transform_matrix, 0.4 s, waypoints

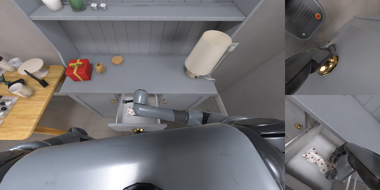R 373 -14 848, -32 5 -94, 94 -13 -33, 37, tips 17 20 124, 26 73 125, 6 73 125, -15 73 121. L 229 24 751, 99 -13 1, -1 0 100, 0, tips 67 -95 79, 27 -81 105, 6 -85 111, -16 -79 105. Base. Camera 115 -8 1503, 47 -6 -88, -13 -99 0
right matrix: 0.138 0.936 -0.324 0.373 0.990 -0.127 0.055 -0.014 0.010 -0.329 -0.944 0.848; gripper: 0.037; thumb: 0.017 0.020 0.124; index: 0.026 0.073 0.125; middle: 0.006 0.073 0.125; ring: -0.015 0.073 0.121
left matrix: 0.134 -0.010 0.991 0.229 0.991 0.002 -0.134 0.024 -0.001 1.000 0.010 0.751; gripper: 0.000; thumb: 0.067 -0.095 0.079; index: 0.027 -0.081 0.105; middle: 0.006 -0.085 0.111; ring: -0.016 -0.079 0.105
base: 0.000 0.000 0.000

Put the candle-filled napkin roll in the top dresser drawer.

right matrix: 0.140 0.953 -0.267 0.406 0.990 -0.135 0.037 -0.069 -0.001 -0.270 -0.963 0.918; index: 0.026 0.072 0.125; middle: 0.006 0.072 0.125; ring: -0.015 0.072 0.121
left matrix: 0.129 -0.007 0.992 0.229 0.991 0.015 -0.129 0.024 -0.014 1.000 0.009 0.752; thumb: 0.066 -0.095 0.079; index: 0.027 -0.080 0.104; ring: -0.016 -0.078 0.105
